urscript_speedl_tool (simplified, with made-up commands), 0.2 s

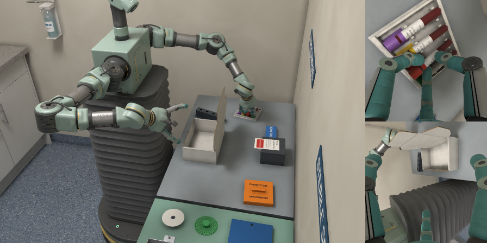R -72 851 1200, 52 57 63, -61 77 -19, 142, tips 0 -82 147, 71 41 147, -71 41 147. L 326 1165 1717, 19 90 39, 39 -43 81, 18, tips 0 25 146, 12 -5 142, -12 -5 142. Base. Camera 1191, -2 58 82, 100 4 0

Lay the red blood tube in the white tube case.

right: speedl(in_tool([0.000, 0.000, 0.000, 0.00, 0.00, 0.00]), a=5)
right: rq_move(0)
right: set_thumb([0.000, 0.000, 0.000])
right: set_index([0.000, 0.000, 0.000])
right: set_middle([0.000, 0.000, 0.000])
left: speedl(in_tool([0.000, 0.000, 0.000, 0.00, 0.00, 0.00]), a=5)
left: rq_move(222)
left: set_thumb([0.000, -0.015, 0.000])
left: set_index([0.027, -0.006, 0.006])
left: set_middle([-0.027, -0.005, 0.006])
set_base([0.000, 0.000, 0.00])
